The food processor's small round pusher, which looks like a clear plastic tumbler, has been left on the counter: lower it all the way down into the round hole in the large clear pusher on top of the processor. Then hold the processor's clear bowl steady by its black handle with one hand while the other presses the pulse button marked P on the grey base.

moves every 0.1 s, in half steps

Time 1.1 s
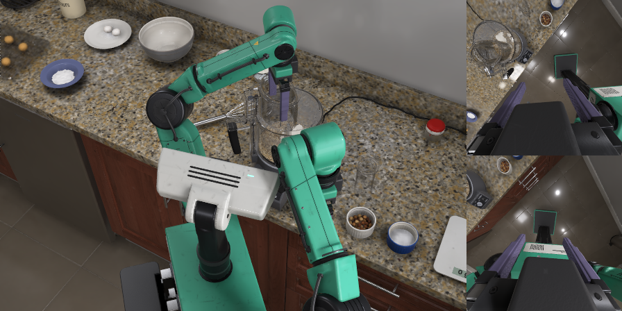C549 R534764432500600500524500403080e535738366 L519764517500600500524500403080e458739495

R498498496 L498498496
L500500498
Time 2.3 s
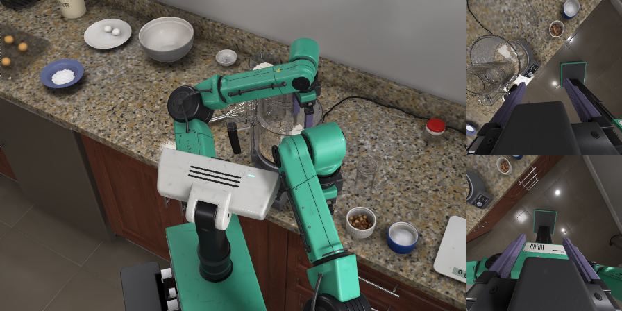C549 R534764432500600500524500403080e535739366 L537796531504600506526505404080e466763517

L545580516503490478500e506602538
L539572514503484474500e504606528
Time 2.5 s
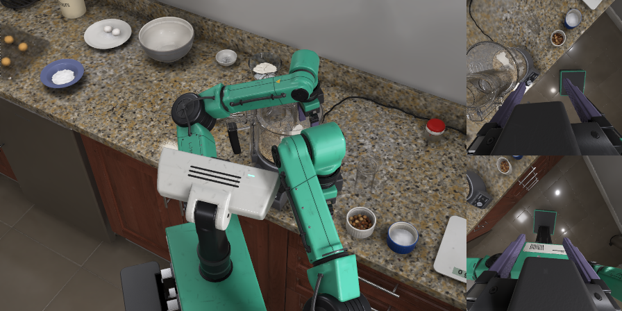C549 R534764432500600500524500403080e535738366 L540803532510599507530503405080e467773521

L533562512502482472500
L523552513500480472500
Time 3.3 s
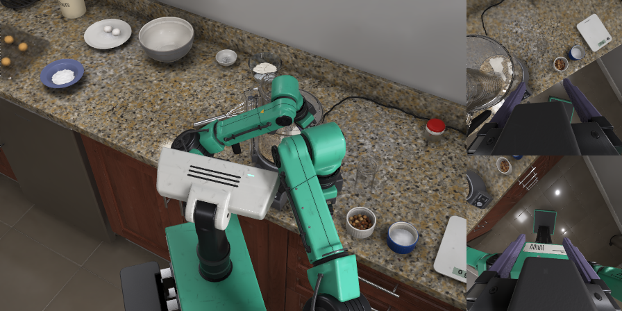C549 R534764432500600500524500403080e535738366 L546820538538592513555489417080e463806521

L498500500502498498500
hold
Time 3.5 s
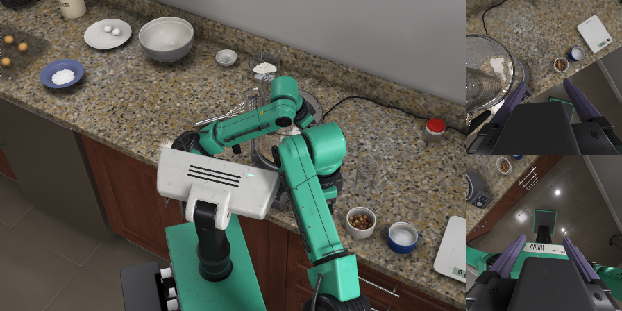C549 R534764432500600500524500403080e535738366 L546820539538591514555489417080e462807520

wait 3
L498498496
L496496494
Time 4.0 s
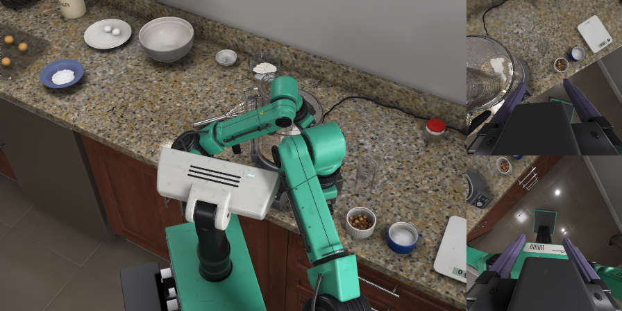C549 R534764432500600500524500403080e535738366 L546820539538591514555489417080e462807520

hold
L498496494
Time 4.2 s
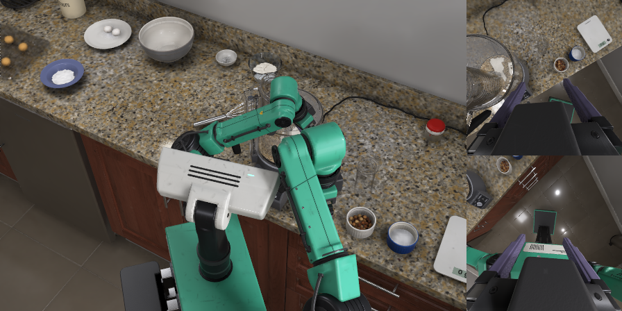C549 R534764432500600500524500403080e535738366 L546820538538591514555489417080e462807520

hold
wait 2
L498498498
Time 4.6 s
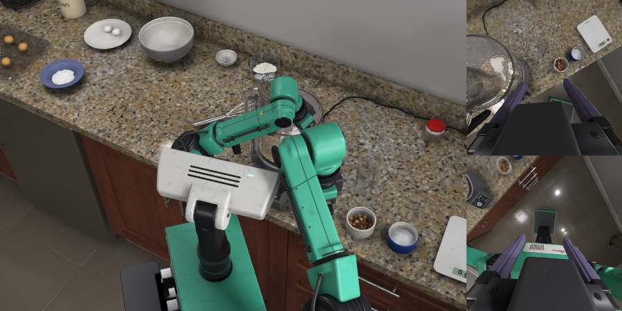C549 R534764432500600500524500403080e535738366 L546820538538591514555489417080e462807520

Le514512499
Le522526497
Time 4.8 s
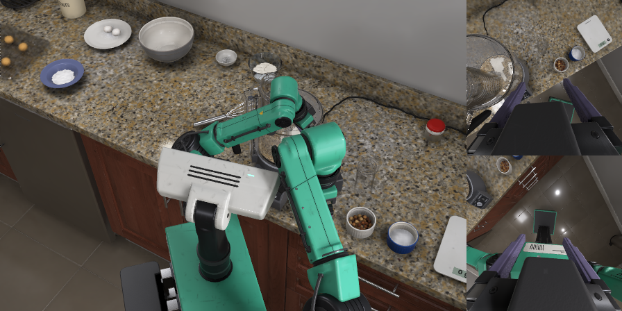C549 R534764432500600500524500403080e535738366 L546820538538591514555489417080e463808520

Le524528495
L506504500500498500460
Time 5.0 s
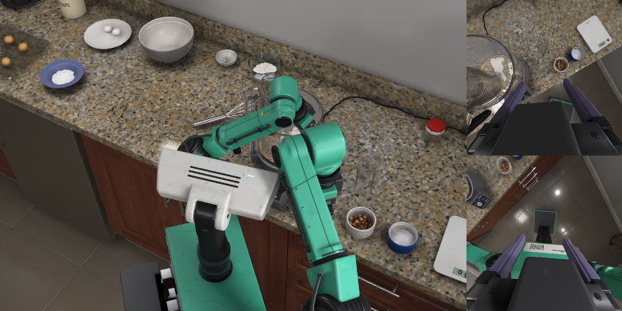C549 R534764432500600500524500403080e535739366 L546820538538591514555489417080e466812520

L524516505502498500460
L545526512502498500460
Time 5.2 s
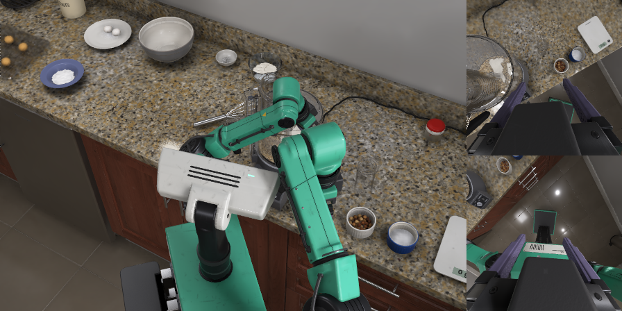C549 R534764432500600500524500403080e535738366 L549821539538591514556490418065e467811520

L563536517502496500460e515454515
L571542520504496500474
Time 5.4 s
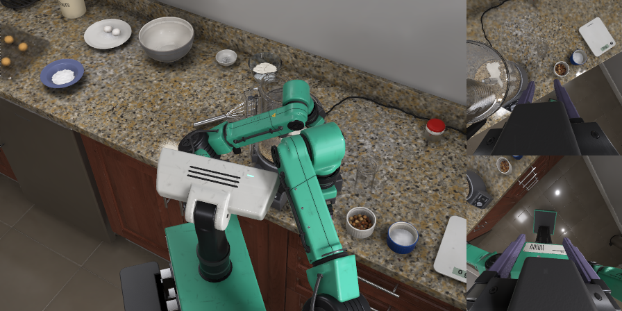C549 R534764432500600500524500403080e535738366 L555825541537592515557490418040e468805522

L561538523506496500500e527462511
L547530519504496498500e542516500
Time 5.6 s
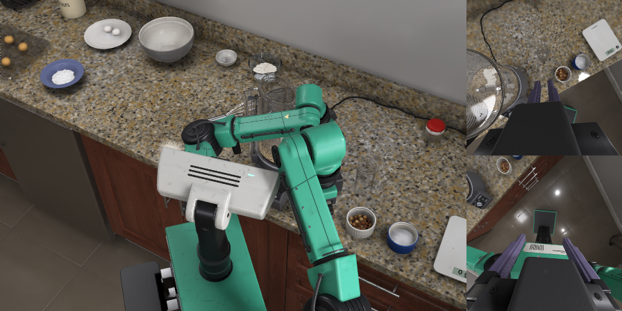C549 R534764432500600500524500403080e535738366 L562830544536592518558493419014e471800523

L547526511
L547532513504498498500
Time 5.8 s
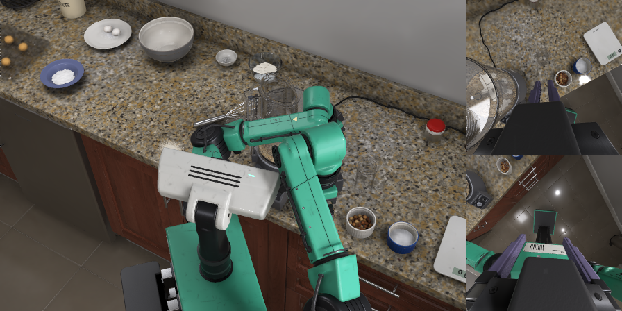C549 R534764432500600500524500403080e535738366 L567833546536591518559492420014e476804522

L557546521506496500500
L568562526506496500500
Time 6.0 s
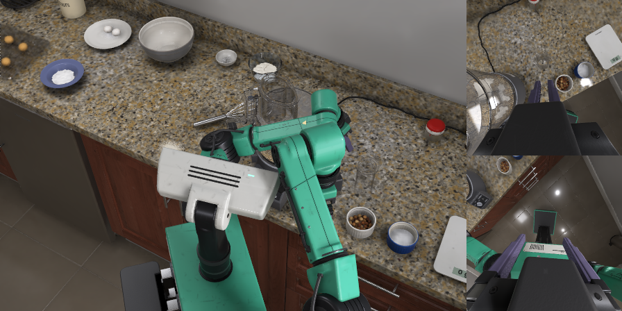C549 R534764432500600500524500403080e535738366 L573838548536591520560494420014e483809521

L570574530506494500500
L562580535508494500500
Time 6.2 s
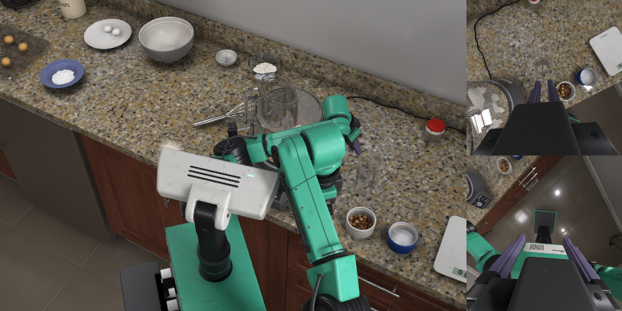C549 R534764432500600500524500403080e535738366 L581847552534591522562495421014e491812518

L550584537508494500500
L538584536508494500500
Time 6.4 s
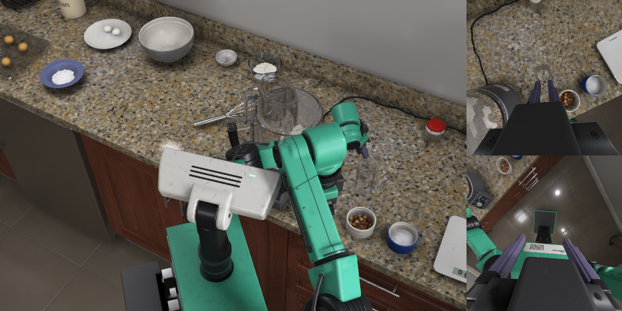C549 R534764432500600500524500403080e535738366 L587856556533591524563497423014e498814514

L528570529508496498500
L519550519506498498500
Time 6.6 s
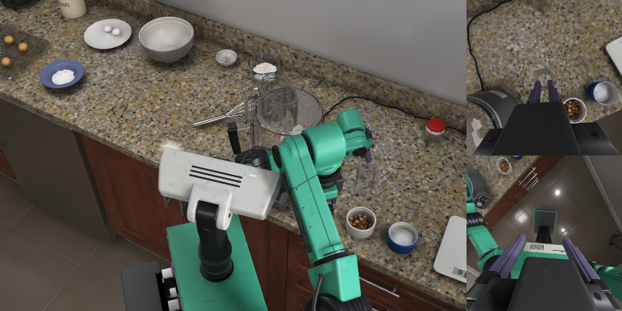C549 R534764432500600500524500403080e535738366 L590864560533591527564499424014e503816511

L509526510
hold
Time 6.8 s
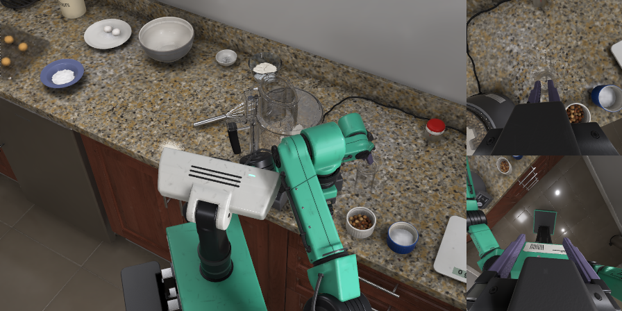C549 R534764432500600500524500403080e535738366 L592868561533590528565500424014e506816510

hold
hold
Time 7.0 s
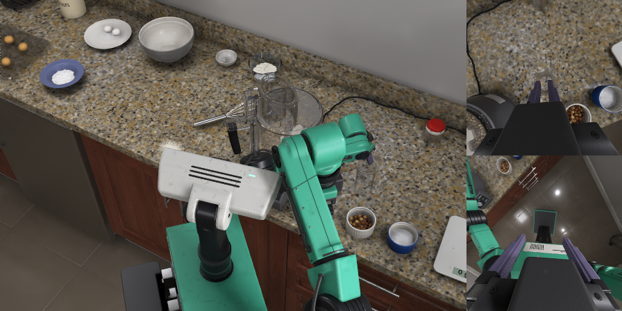C549 R534764432500600500524500403080e535738366 L592868561533590528565500424014e506816510

L502516498502498498500
L506536500
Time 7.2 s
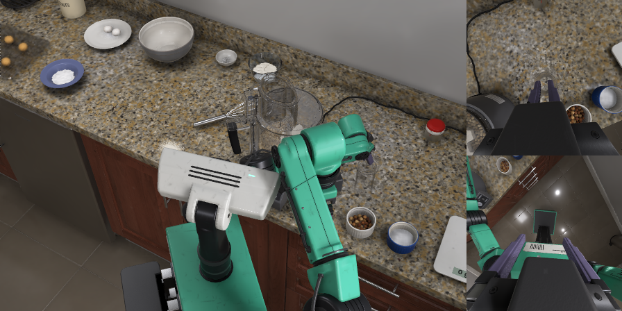C549 R534764432500600500524500403080e535738366 L592869561534590528565500424014e506817509

L506540500
L504534500
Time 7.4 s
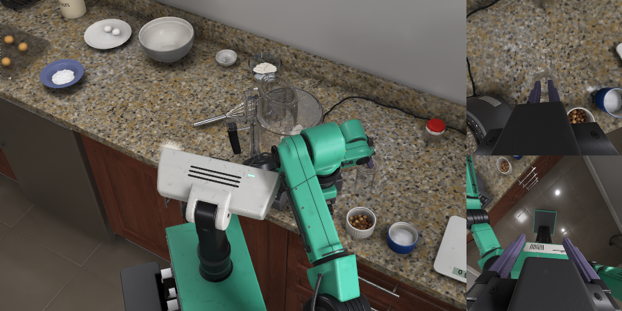C549 R534764432500600500524500403080e535738366 L593874562534590529565500424014e508817507

L502526498
L500518498502500500520
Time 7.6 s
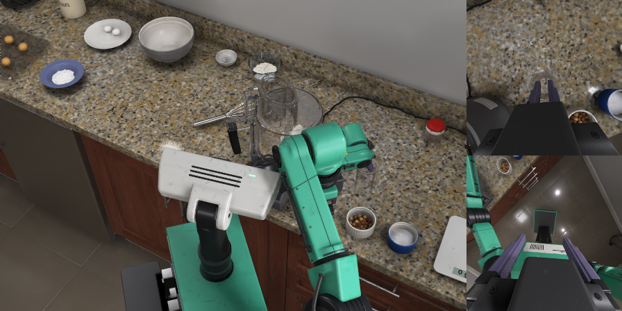C549 R534764432500600500524500403080e535738366 L593878562533590529565500424014e509818506

L498508498
L498500498
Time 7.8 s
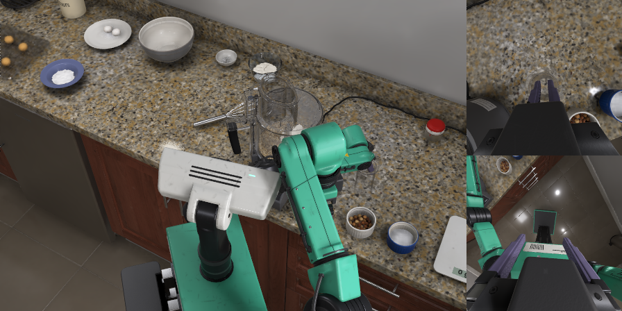C549 R534764432500600500524500403080e535738366 L594879562533590529565500424014e510818505

hold
hold
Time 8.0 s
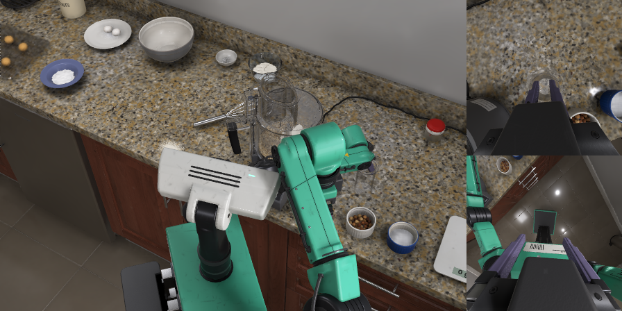C549 R534764432500600500524500403080e535738366 L594879562534590529565500424026e511818505

hold
hold
hold
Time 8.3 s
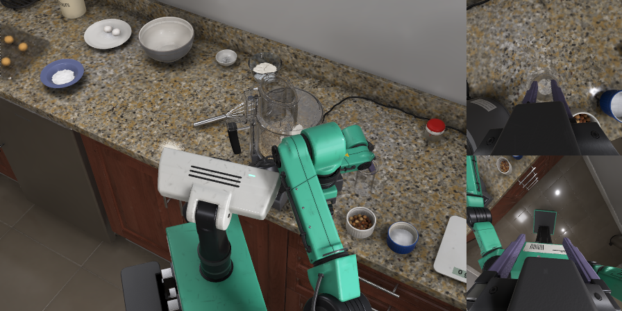C549 R534764432500600500524500403080e535738366 L594879562533590529565500424027e511818505

L498496496
L498488496
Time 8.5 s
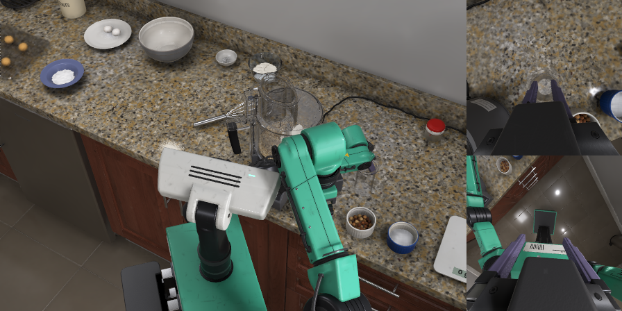C549 R534764432500600500524500403080e535738366 L594879562533590529565500424027e511818505

L498474496
L496454498
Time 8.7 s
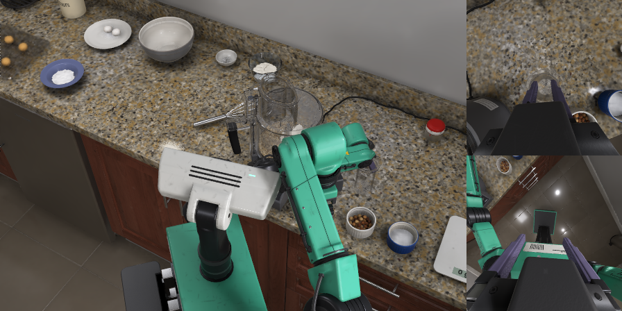C549 R534764432500600500524500403080e535738366 L594876562533590529565500424027e510817506

L496434496
L496418496
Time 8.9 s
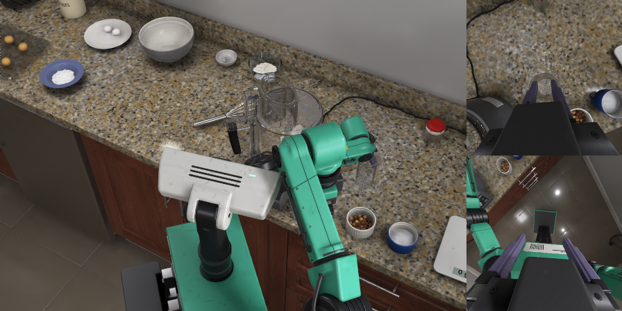C549 R534764432500600500524500403080e535738366 L594870562534590529565500424028e508816508

L498416496
L498444496
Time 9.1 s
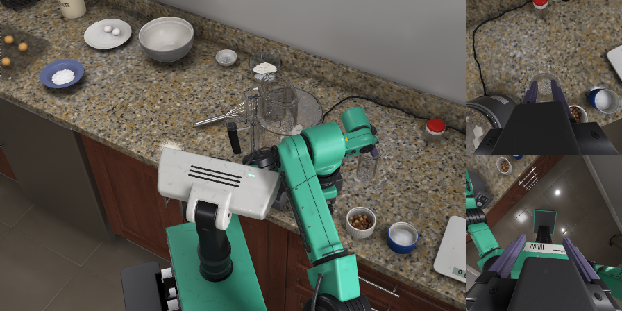C549 R534764432500600500524500403080e535738366 L594860562534589529565500424028e508814509

hold
hold
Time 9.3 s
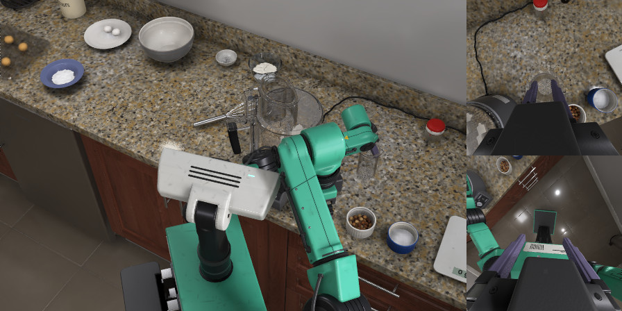C549 R534764432500600500524500403080e535738366 L594859562533590529565500424028e508813509

hold
hold
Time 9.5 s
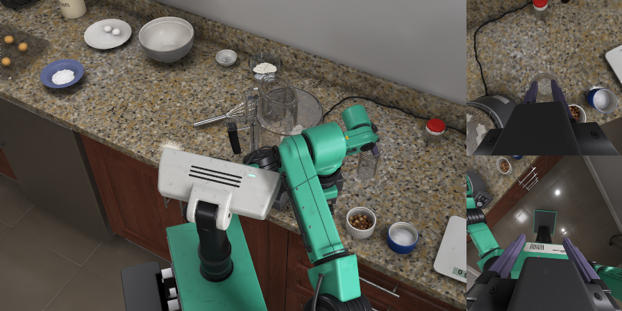C549 R534764432500600500524500403080e535738366 L594859562533590529565500424028e508813509

hold
L487472491500498500500
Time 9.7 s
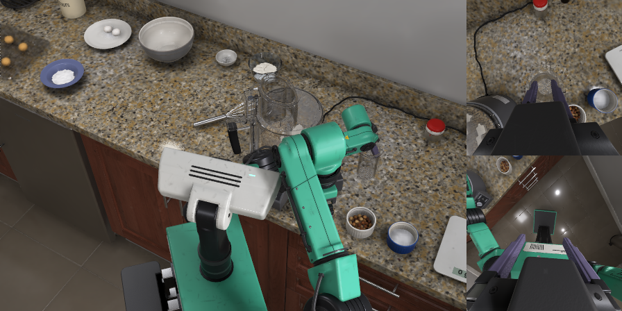C549 R534764432500600500524500403080e535738366 L594859562533590529565500424028e508813509

L479448485500496500500
L469424482500494498500
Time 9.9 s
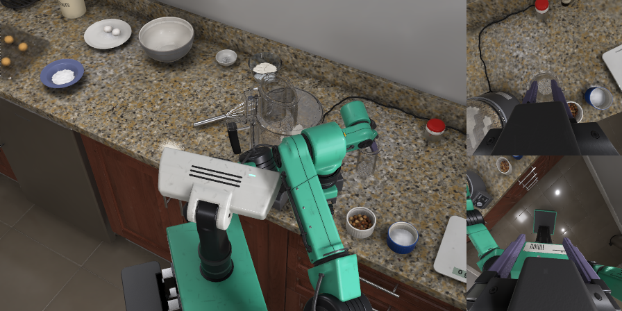C549 R534764432500600500524500403080e535738366 L591852561533590530567500426028e506813511

L461408480502492498500
L459402478502490500500
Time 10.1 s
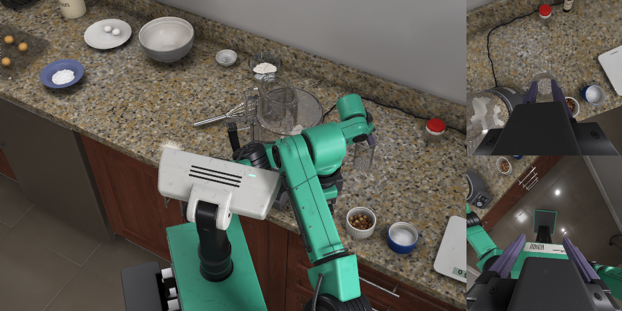C549 R534764432500600500524500403080e535738366 L587842559533589532569500428028e502812514

L459402476500490500500
L461400476500490500500e491472515
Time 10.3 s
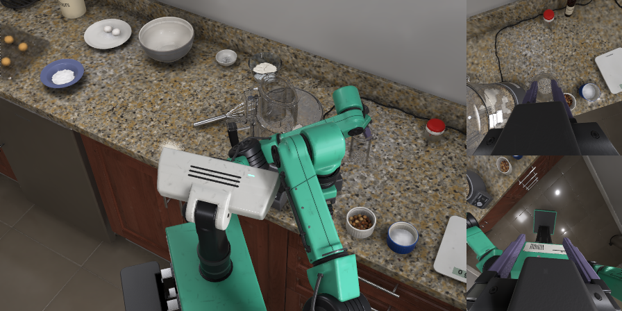C549 R534764432500600500524500403080e535738366 L583831556532589533572500430028e500810515

L461398478502490500500
L461398482502490500500
